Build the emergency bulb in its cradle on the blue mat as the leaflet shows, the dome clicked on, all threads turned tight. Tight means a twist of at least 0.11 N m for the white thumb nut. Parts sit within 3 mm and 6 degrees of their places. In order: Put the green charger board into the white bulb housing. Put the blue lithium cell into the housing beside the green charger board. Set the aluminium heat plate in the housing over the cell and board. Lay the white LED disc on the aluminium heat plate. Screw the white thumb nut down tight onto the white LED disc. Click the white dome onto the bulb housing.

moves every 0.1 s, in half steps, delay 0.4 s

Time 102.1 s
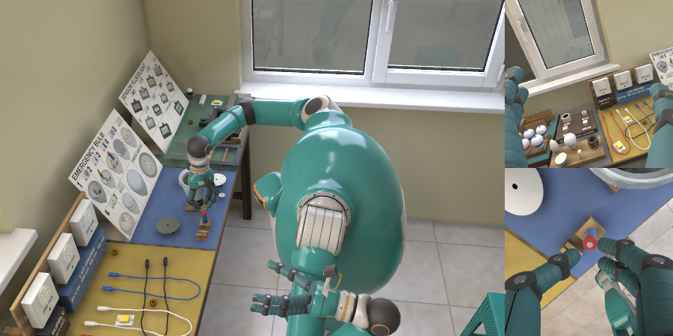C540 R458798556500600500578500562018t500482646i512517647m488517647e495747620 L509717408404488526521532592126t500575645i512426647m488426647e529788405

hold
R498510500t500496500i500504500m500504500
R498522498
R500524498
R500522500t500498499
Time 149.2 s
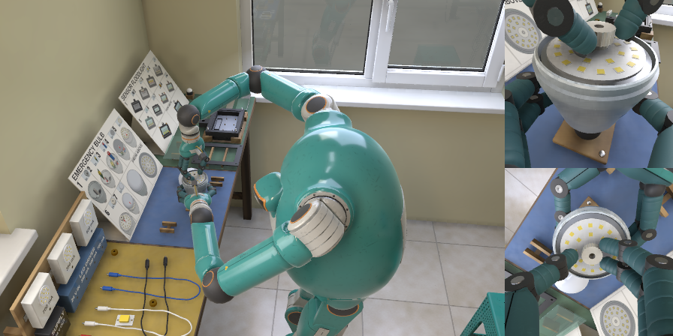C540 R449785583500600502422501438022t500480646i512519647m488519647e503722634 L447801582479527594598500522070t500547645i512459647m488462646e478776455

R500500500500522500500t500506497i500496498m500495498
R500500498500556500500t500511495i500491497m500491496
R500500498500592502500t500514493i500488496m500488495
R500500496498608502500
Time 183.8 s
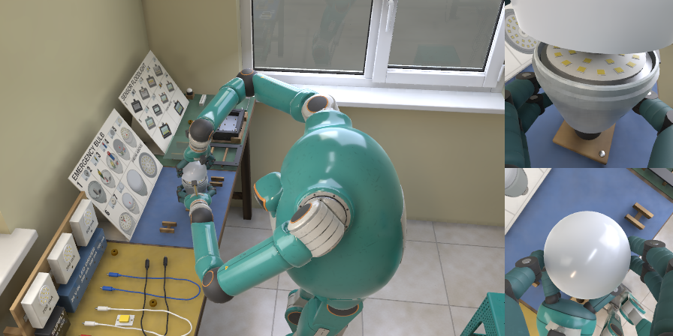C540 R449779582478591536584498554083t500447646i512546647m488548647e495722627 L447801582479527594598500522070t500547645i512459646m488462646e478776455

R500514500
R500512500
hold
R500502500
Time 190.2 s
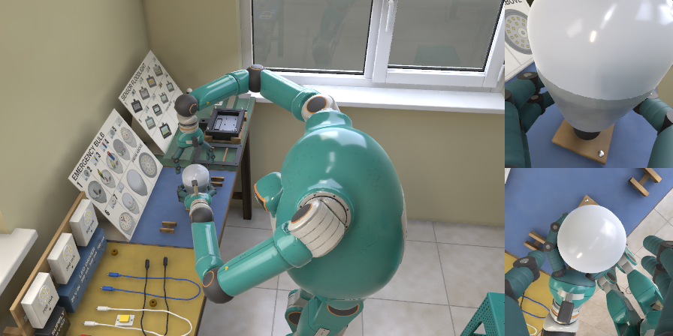C540 R448775582500600502585499553101t500443646i512560646m488561646e502721633 L447801582479527594598500522069t500548646i512460646m488463646e478776455

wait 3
R500512500
R498522500
R498528500
R500526500e500504500
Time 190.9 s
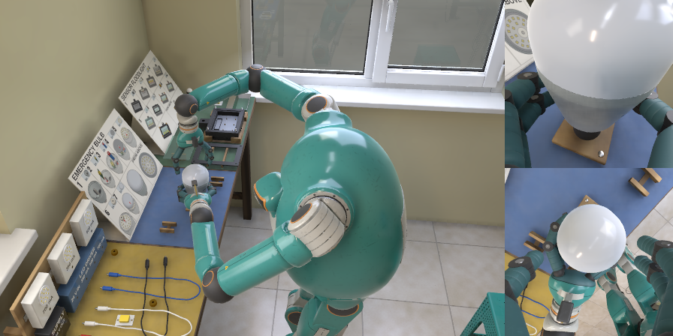C540 R448775583500600502585499553098t500442646i512557646m488557647e502721633 L447801582479527594598500522069t500548646i512460646m488463646e478776455

R500526502
R500526502
R500526500
R500522500
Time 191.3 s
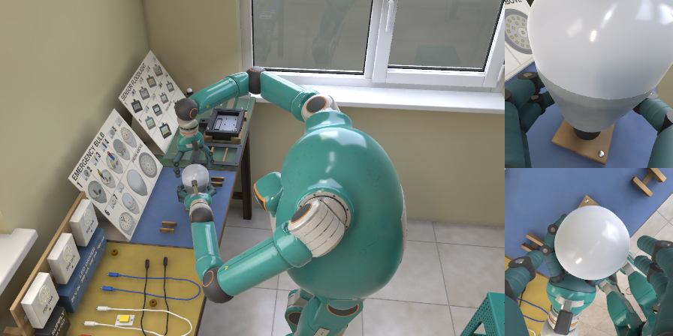C540 R448780582500600502585499553098t500442646i512557646m488557647e502723633 L447801582479527594598500522069t500548646i512460646m488463646e478776455

hold
R500504500
hold
hold
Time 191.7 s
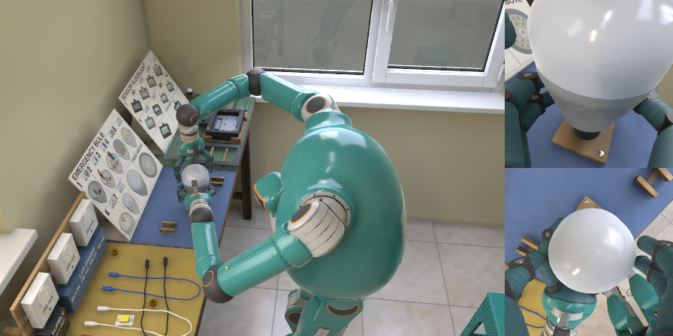C540 R448785583500600502585499553098t500442646i512557646m488557647e502725633 L447801582479527594598500522069t500548646i512460646m488463646e478776455

Rt500505500i500491501m500492500
Rt500509500i500487501m500488500
Rt500509500i500488500m500488500
Rt500507500i500502500m500503500
Rt500499500i500499500m500498500
Rt500503500i500494500m500493500
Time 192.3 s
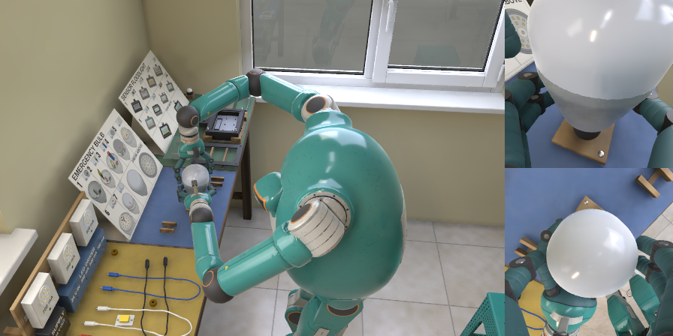C540 R449786583500600502585499553089t500447646i512552647m488553647e502725633 L447801582479527594598500522069t500548646i512460646m488463646e478776455

Rt500506500i500489500m500488500
hold
Rt500510500i500489500m500488500
R498500500t500511500
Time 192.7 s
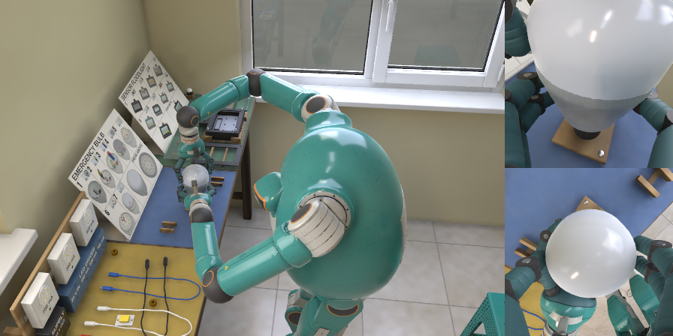C540 R449786583500600502585499553087t500448646i512552647m488553646e502725633 L447801582479527594598500522069t500548646i512460646m488463646e478776455

R498498500
R498496500t500510500
R498492500
R498490498
R498492498
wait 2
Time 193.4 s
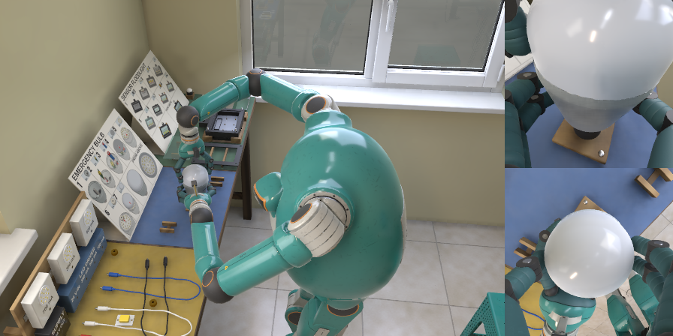C540 R449786583500600502585499553084t500449646i512549647m488550646e502725633 L447801582479527594598499522069t500548646i512460646m488463646e478776455

R496500502 L498510502498500498500
R496506504500500498500 L498514504496500496500
R496510504498500496500 L498512504
R496508502498498496500
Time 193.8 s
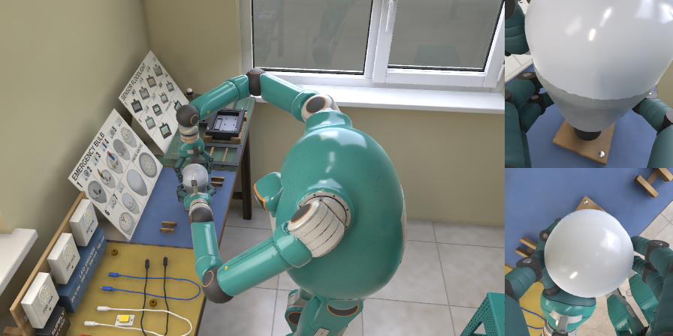C540 R449785583500600502585499553084t500449646i512549647m488550646e502724633 L447801582479527594598500522069t500547646i512460646m488463646e478776455

R498504502498498498500 L500504502498500500500
hold
hold
hold
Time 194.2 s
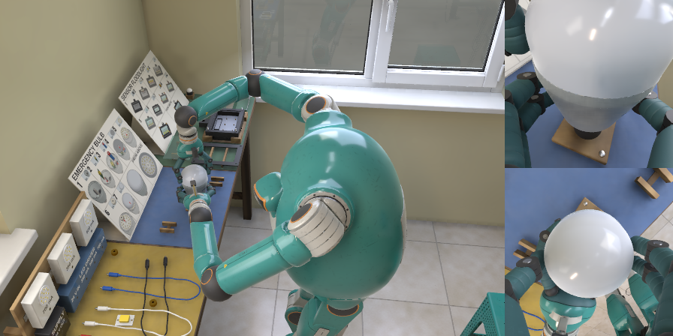C540 R448787584502600501584497553084t500449646i512549647m488550646e502725633 L446802583480529594598498522069t500547646i512460646m488463646e477775456

Rt500505500i500495500m500495500 Lt500491499i500508499m500506499
Rt500499500i500500501m500500501 Lt500499500i500501500m500501500
Rt500498500i500502500m500501500 Lt500502500i500499500m500499500
Rt500497500i500502500m500502500 Lt500503500i500498500m500497500
Rt500497500i500503500m500503500 Lt500503500i500496500m500496500
R500502500t500493500i500507500m500507500 Lt500507500i500490500m500488500
Ri500507500 Lt500511500i500486500m500483500
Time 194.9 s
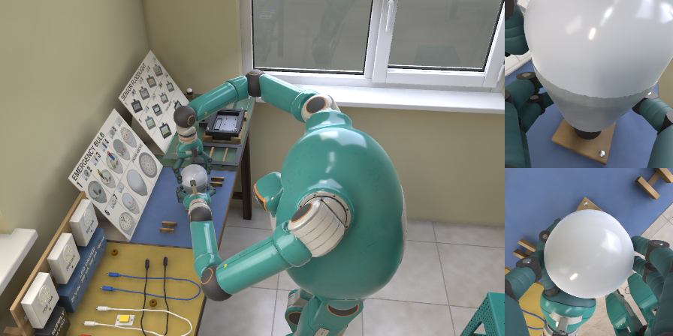C540 R448787584503600501584497554087t500447646i512551647m488552647e502725633 L446802583480529593598498522071t500548646i512459646m488462646e477775456

R500500500t500496500 Lt500507500
Lt500502500i500494500
hold
hold
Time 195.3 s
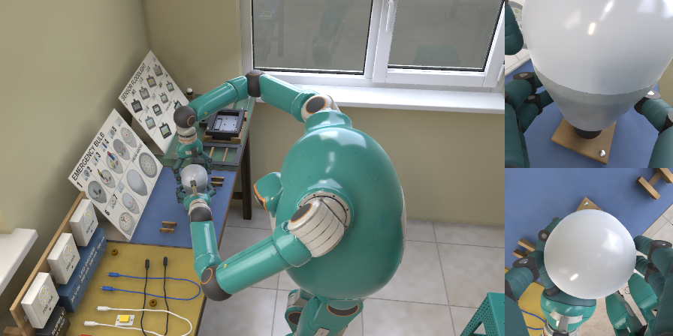C540 R447787584503600501584497554097t500442646i512556647m488557647e502726633 L446803583480530593598498522084t500554646i512452646m488454647e477775456

hold
hold
hold
R500490500 L503496490
R500474500 L507488476
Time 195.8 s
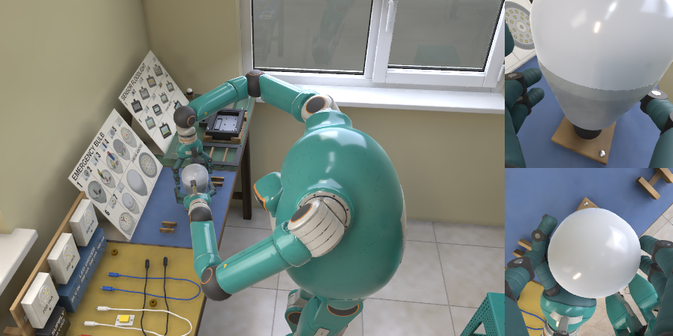C540 R447787584503600501584497554102t500440646i512559647m488559647e502726633 L446803583480530593598498522097t500558646i512443646m488443646e477775456

R504456498500498502500 L511480459502500502500
R510444499502494506500 L514474443
R518442497503488510500 L518470433504502502500
R528446496505482514500 L518468431
R536452496507476516500 L516468431
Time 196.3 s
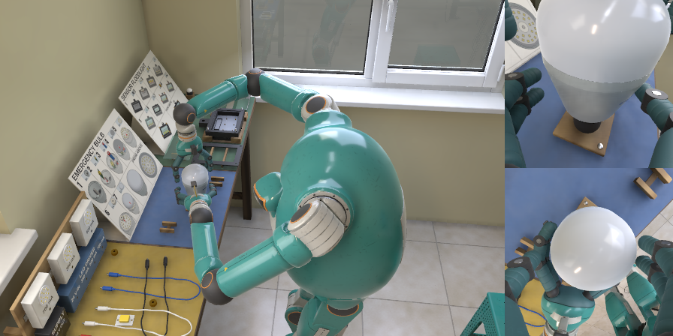C540 R448782583502600501584498554102t500440646i512559647m488559647e502723633 L447800578479529593598499522097t500558646i512443646m488443646e478776451

R540456497507474518500 L516466431502500502500
R540458495507472520500 L518468433504500502500
R540460495507472522500 L516470437
R536464496505476518500 L513476447502500502500e506476444
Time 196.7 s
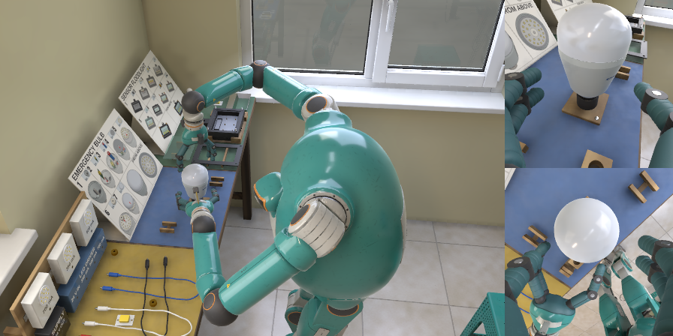C540 R453770583492600504576504565102t500440646i512559647m488559647e507717637 L451793563479527594598499521097t500558646i512443646m488443646e481776435

R530470496503480514500 L510482461e503480458
R522476497503484512500 L505490478e504488476
R516484499503488508500 L501498492e503496490
R510490499502492504500 Le500498498
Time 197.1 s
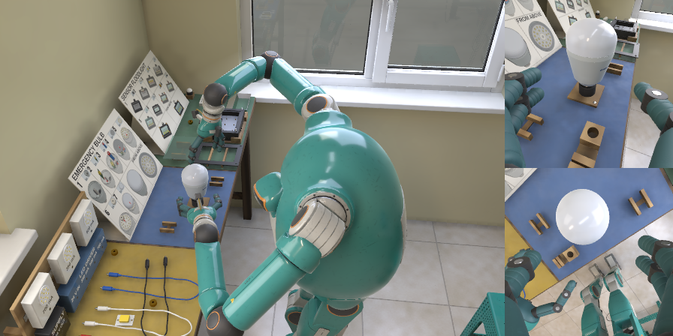C540 R461761582475597505560511579102t500440646i512559647m488559647e516711641 L454787549479525594598501522097t500558646i512443646m488443646e484773421

R504498498 L500502500
hold
hold
hold
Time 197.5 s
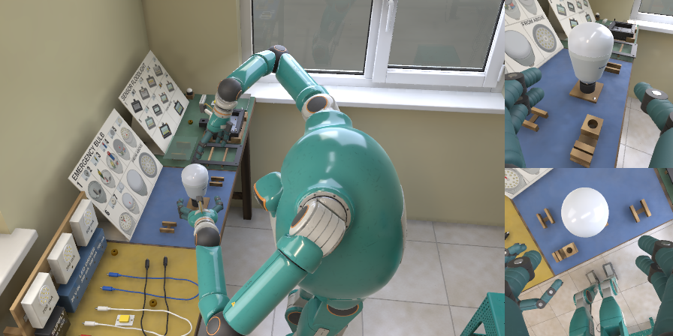C540 R465757581468595504552513585102t500440646i512559647m488559647e520708643 L455786546479525594598501522097t500558646i512443646m488443646e484772418

hold
hold
hold
hold
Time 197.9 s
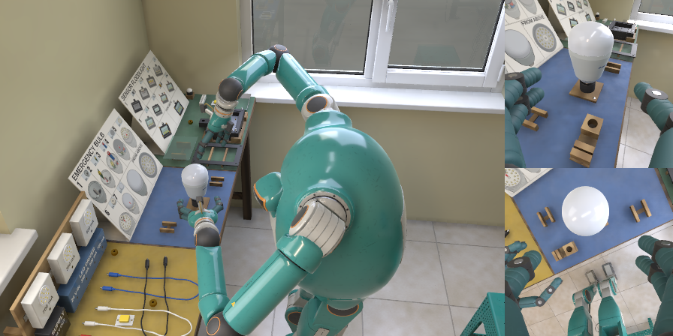C540 R465757581468595504551513585102t500440646i512559647m488559647e520708643 L455786546479525594598501522097t500558646i512443646m488443646e484772418

hold
hold
hold
hold
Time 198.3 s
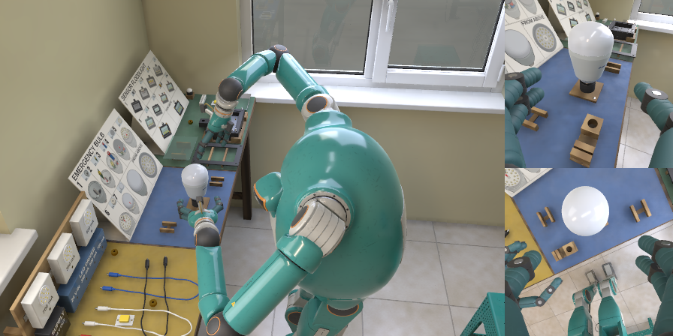C540 R465757581468595504551513585102t500440646i512559647m488559647e520708643 L455786546479525594598501522097t500558646i512443646m488443646e484772418

done
